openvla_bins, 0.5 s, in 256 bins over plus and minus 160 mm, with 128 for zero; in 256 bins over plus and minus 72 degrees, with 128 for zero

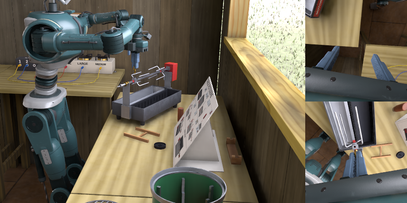R -83 -172 1897, -3 95 30, 87 17 -47, 4. L -177 -281 2273, -2 95 31, -98 -9 20, 76. Base. Camera 705, 2 -95 -31

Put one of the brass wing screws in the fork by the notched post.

128 128 130 131 38 100 0 128 128 128 128 128 128 176 128 128 128
